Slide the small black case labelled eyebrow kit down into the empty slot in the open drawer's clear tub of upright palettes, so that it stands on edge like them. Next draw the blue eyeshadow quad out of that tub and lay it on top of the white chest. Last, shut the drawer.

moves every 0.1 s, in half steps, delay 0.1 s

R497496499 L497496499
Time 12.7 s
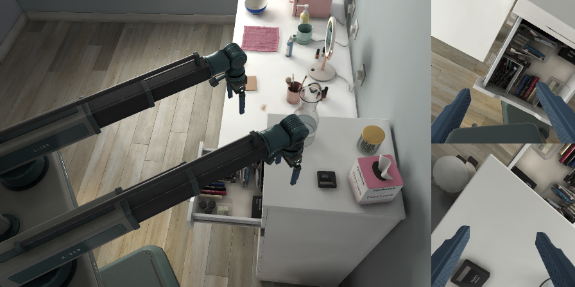C556 R539768398500600500455500589080e517705385 L502768472501600499545499411080e478705461

R505496502501506493500 L493496508500498500500
R515494503501514481500 L484496525500496500500
R526490506500520468500 L474496543500492500500
R534482508501526458500 L467496555500490500500
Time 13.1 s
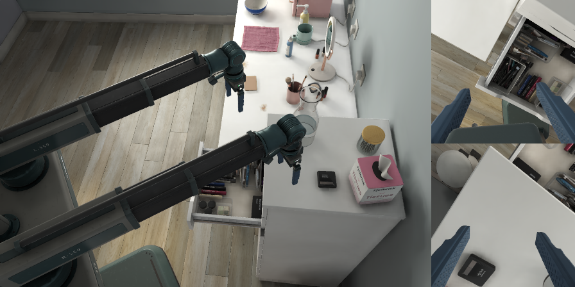C556 R542768398509600500461504592080e515705386 L500768475500600499547499412080e477705463

R540472510505528451500 L463496565500490500500
R542462509506528450500 L464496566500490500500
R540454505508526449500 L463496565502488499500
R537446504511524450500 L465496564503488501500
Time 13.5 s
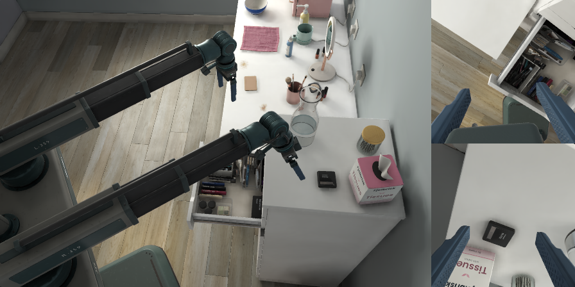C556 R551763400542591498483510598080e504705388 L493768489500600499554499416080e471705475

R533438506511522450500 L465496564501488502500
R532430505514520451500 L465496564500490500500
R527432503512516456500 L468496557500490500500
R519444501509510467500 L474496543
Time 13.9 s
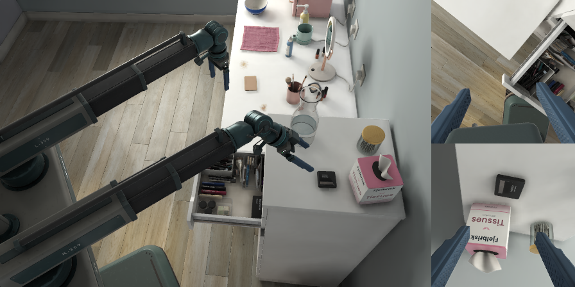C556 R558750402570571496501504600080e494705389 L485768503500600499561499421080e465705487

R512462500506506478500 L484496525503496501500
L493496508
R501492497
L499496498500500500500
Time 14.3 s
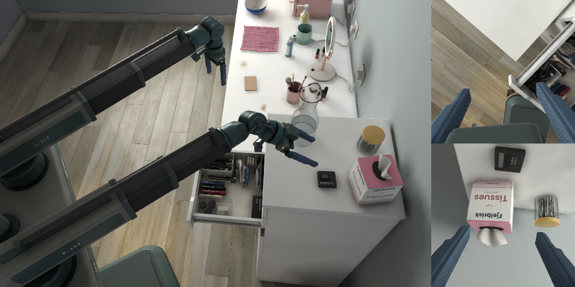C556 R560744402579562496506500600080e491705390 L483768508500600500563500422080e463705492

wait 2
R496496498
R495496496
hold
R498496497 L496496498
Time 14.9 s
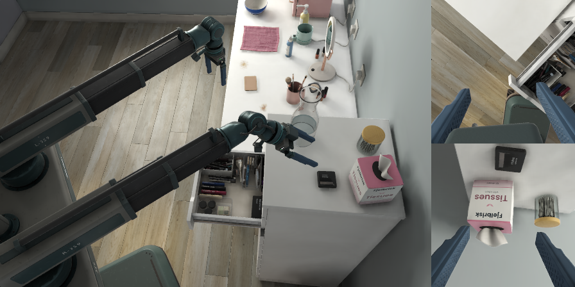C556 R560744402579562496506500600080e490705390 L483768508500600500563500422080e463705492

hold
hold
hold
R499500498 L499502498
R499512498e501516502 L499512498e502516503
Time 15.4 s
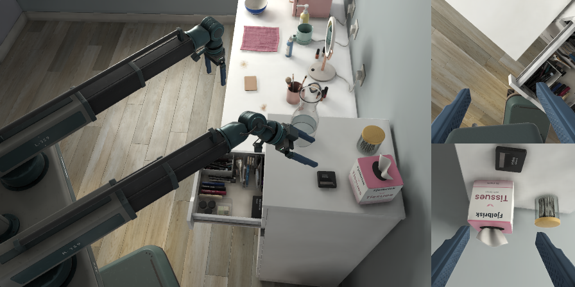C556 R560744402579562496506500600080e490705390 L483768508500600500563500422080e463705492

R499526498e501530502 L499526498e501530502
R499538498e503540501 L499538498e501540502
R496548498e503546501 L499548498e501546502
R496554498e505546502 L499554498e501546502
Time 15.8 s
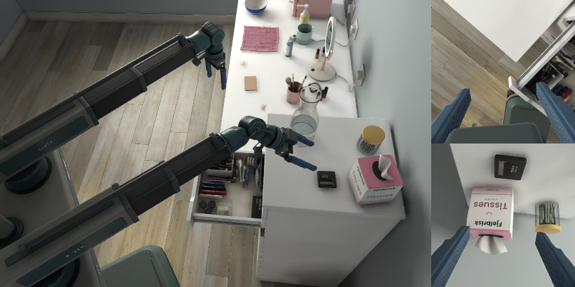C556 R560751402579562496506500600080e491711390 L483775508500600500563500422080e463711492

R498552497e505546502 L497554499e501546502
R499548498e505544502 L497554499e501544502
R499546498e503544501 L499552498e501544502
R499546498e503544501 L499554498e501544502
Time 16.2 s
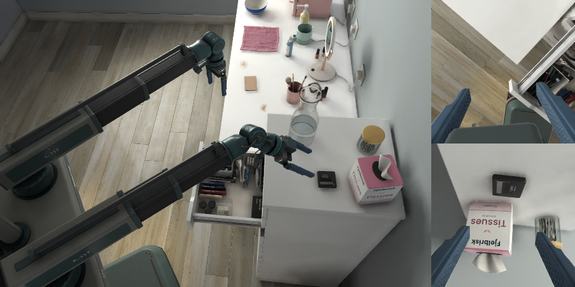C556 R560762402578563496506500600080e491721389 L483785508500600500563500422080e463721492

R499546498e501544502 L499552498e501544502
R497546499e501544502 L499554498e501544502
R497546499e501544502 L499552498e501544502
R498546497e503544501 L496554498e501544502
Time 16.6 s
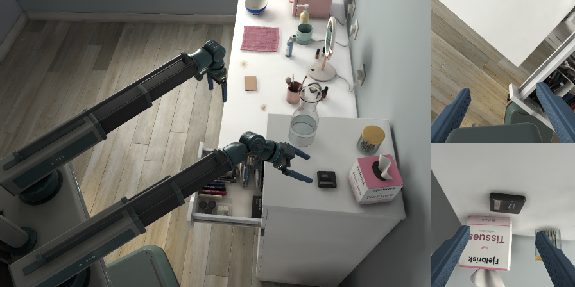C556 R560772402578563496506500600080e491731390 L483795508500600500563500422080e463731492

R498546497e503544501 L496554498e501544502
R499546498e503544501 L499552498e501544502
R497538499e499544503 L499546498e504544502
R497528499e497538502 L499534498e501538502
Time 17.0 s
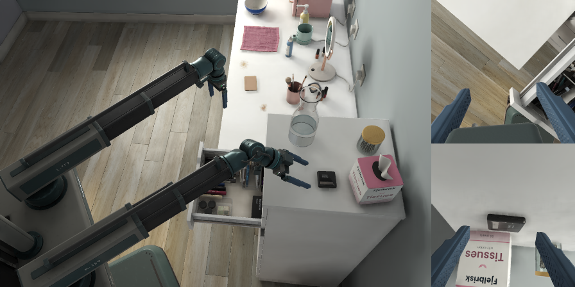C556 R560782402578563496506500600080e491741390 L483805508500600500563500422080e463741492

R497512499e498520501 L499516498e501520502
hold
R499494498
hold
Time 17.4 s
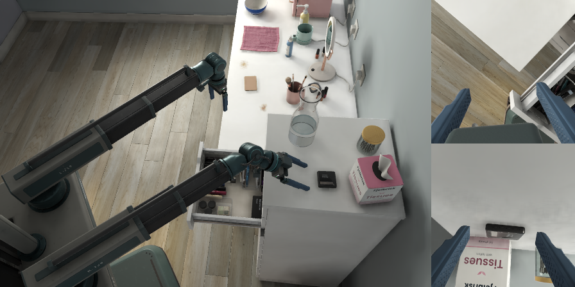C556 R560785402579561496506500600080e490746390 L483809508500600500563500422080e463746492

hold
R499498498
R506502499500502504500
R516508500501502506500
R528514500500502509500
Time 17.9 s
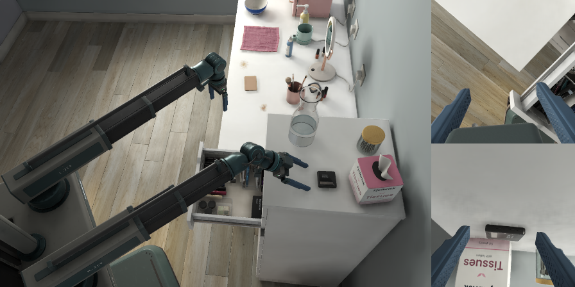C556 R561786402578563495506500600080e491746390 L483809508500600500563500422080e463746492

R533516497501502511500
R537512497500502509500
R537508497501502506500
R530504497500500504500 L497496499
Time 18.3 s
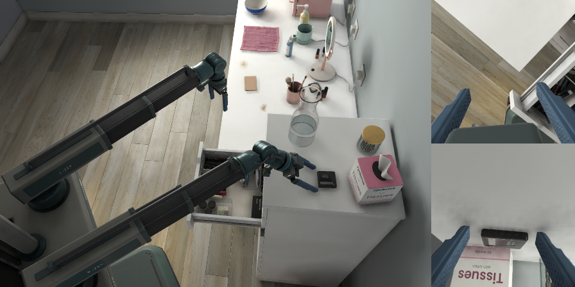C556 R569789402573568494508500600080e501746391 L483809508500600500563500422080e463746492

R520500495
R510498497
hold
hold
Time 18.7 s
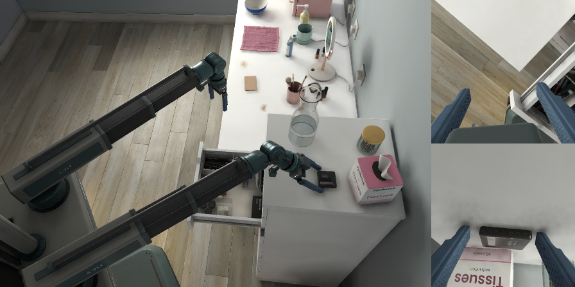C556 R573790401572570495507500600080e507746391 L483809508500600500563500422080e463746492

R500496500500500500460
R500496500500500500460
R500496500500502500460
R499496498500502500460
R499496498500500500460
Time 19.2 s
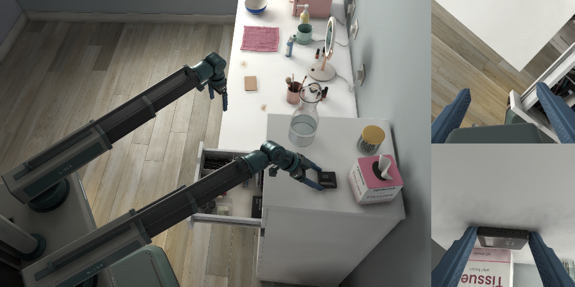C556 R573790402572569495508499600063e507746391 L483809508500600500563500422080e463746492

R501496497498500501490
R501496497498500501490
R499496498500500500490
hold
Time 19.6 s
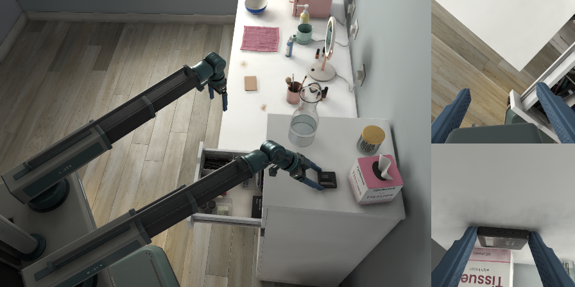C556 R573790402572570495508500600063e507746391 L483809508500600500563500422080e463746492

hold
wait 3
R501492497 L499492498
R501480497e504482502 L499478498e501482502
R499464498e501468502 L499464498e501468502
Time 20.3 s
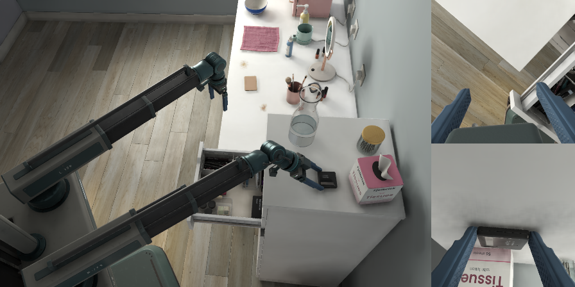C556 R573789402572570495508500600063e507746391 L483809508500600500563500422080e463746492

R496458498e499464503 L496458498e501464502
R496466498e499472503 L497466499e501472502
hold
hold
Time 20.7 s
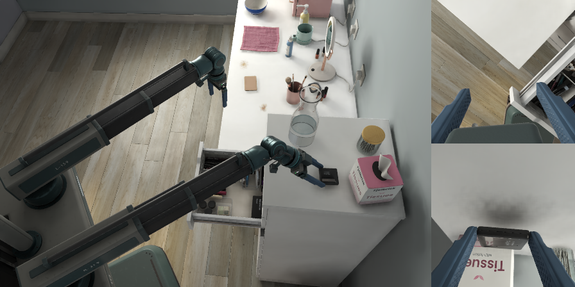C556 R573783401572570495508500600063e507739391 L483802508500600500563500422080e463739492

L499498498
hold
hold
R482488508484486495500
R466478517467472491500
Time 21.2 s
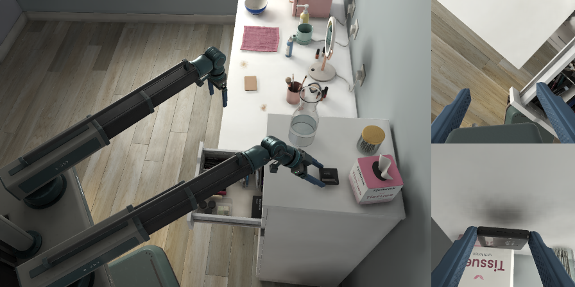C556 R573783401572570495508500600063e507739391 L483802508500600500563500422080e463739492

R450470526452458488500
R442466531440450488500
R436466534433450487500
R435466535431450488500
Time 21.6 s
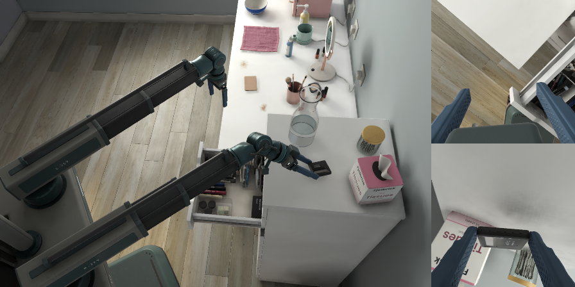C556 R564779407578562494481532593063e495739395 L483802508500600500563500422080e463739492

R434468533432452490500
R431472532431454491500
R426476532428454495500
R423480534426456496500
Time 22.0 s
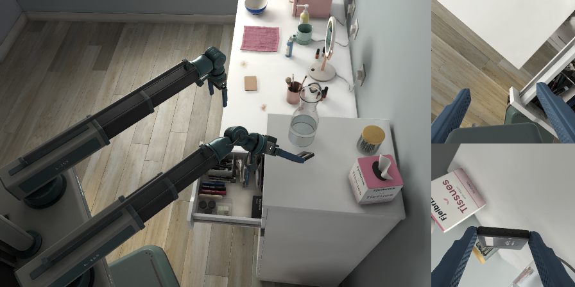C556 R550773414585553494458573554063e478739401 L483802508500600500563500422080e463739492

R423484534427458497500
R421486535427458500500
R423492534426458503500
R426498535425458506500
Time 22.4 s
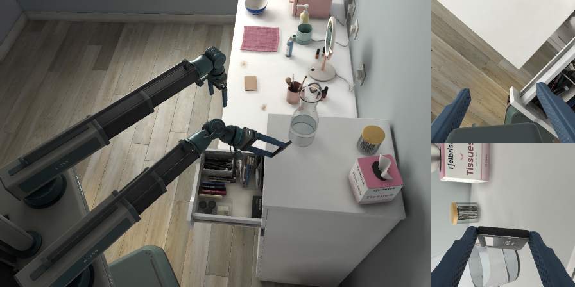C556 R534770422587548494451587494063e462739406 L483802508500600500563500422080e463739492

R435506535427458509500
R445514536427458514500
R460526539429458522500
R474536540432458527500
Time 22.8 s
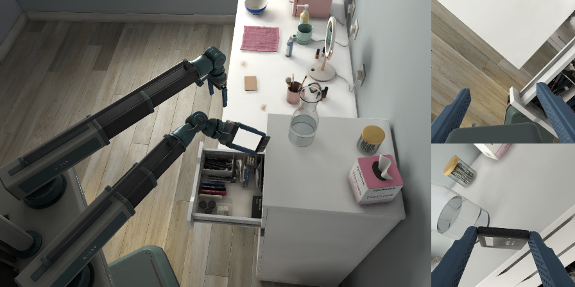C556 R519771430586551494458564436063e451739413 L483802508500600500563500422080e463739492

R488544539435456532500
R493546536439454534500
R498540529453460531500
R500528521467470523500
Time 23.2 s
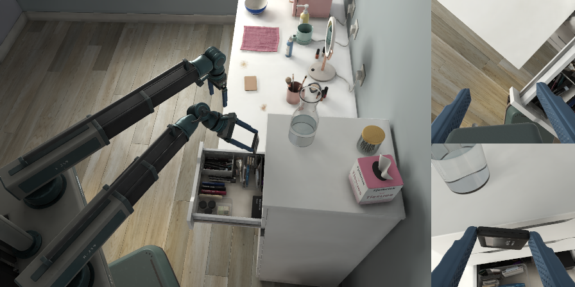C556 R516781438575566492475517405063e455739422 L483802508500600500563500422080e463739492

R499512510484484512500
hold
R498496497500500500500
hold
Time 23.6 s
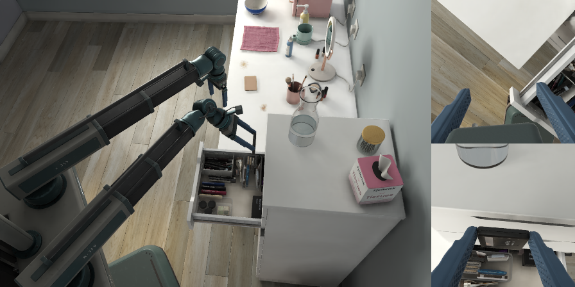C556 R516785442569572492488500401063e459739426 L483802508500600500563500422080e463739492

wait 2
R499498498 L498498497
R499504498 L498504497
R499514498e503518501 L499512498e501518502
R499524498e503526501 L499522498e501526502
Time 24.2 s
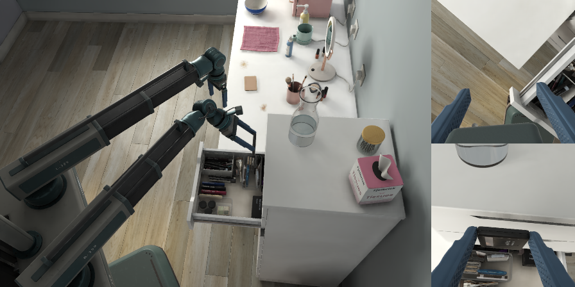C556 R516786442569572492488500401063e459740426 L483803508500600500563500422080e463740492

R498532497e503536501 L499532498e501536502
R498540497e503542501 L499540498e501542502
R499548498e505544502 L499548498e501544502
R499556498e510546501 L499554498e501546502
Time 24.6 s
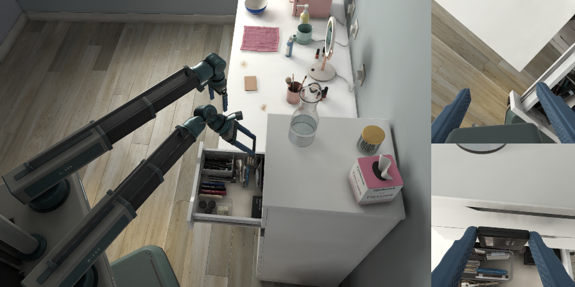C556 R516794442569572492488500401063e459747426 L483811508500600500563500422080e463747492

R499552498e507544501 L499554498e501544502
R498550497e504544500 L499554498e501544502
R498548497e503544501 L499552498e501544502
R499546498e503544501 L498552497e501544502
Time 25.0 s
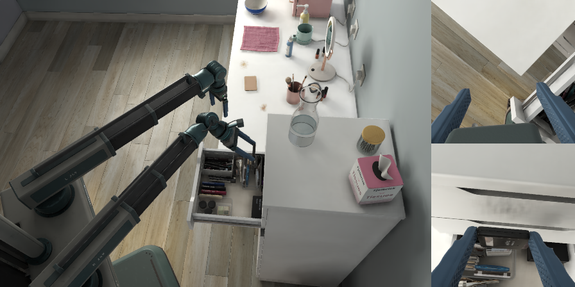C556 R516805442567574492488500401063e459757426 L483821508500600500563500422080e463757492

R499548498e504544502 L498554497e500544500
R499550498e503544501 L499554498e501544502
R499548498e503544501 L499554498e501544502
R499548498e503544501 L499554498e501544502
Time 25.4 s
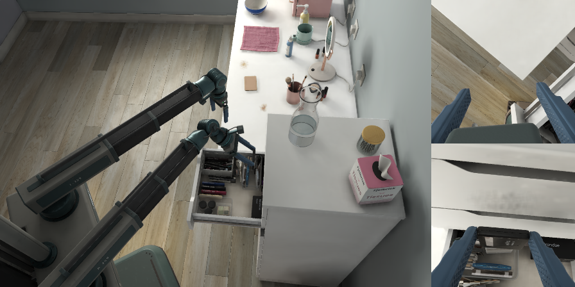C556 R516815442567574492488500401063e460767426 L483831508500600500563500422080e463767492

R499548498e503544501 L499554498e501544502
R499548498e503544501 L499554498e501544502
R499548498e503544501 L499554498e501544502
R498546497e500544500 L499552498e501544502
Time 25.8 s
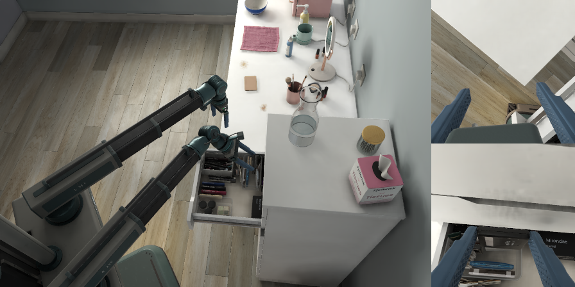C556 R516825442567574492488500401063e460777426 L483841508500600500563500422080e463777492

R498548497e503544501 L499554498e501544502
R499548498e503544501 L499554498e501544502
R499548498e504544502 L499554498e501544502
R499550498e503544501 L499554498e501544502
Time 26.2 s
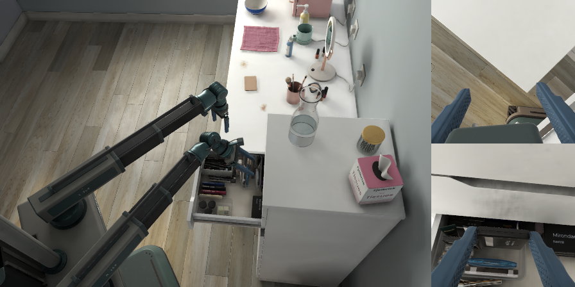C556 R516835442567573492488500401063e459787426 L483851508500600500563500422080e463787492

R499548498e503544501 L499554498e501544502
R499548498e503544501 L499554498e501544502
R499546498e501544502 L499552498e501544502
R499540498e498544501 L499546498e501544502
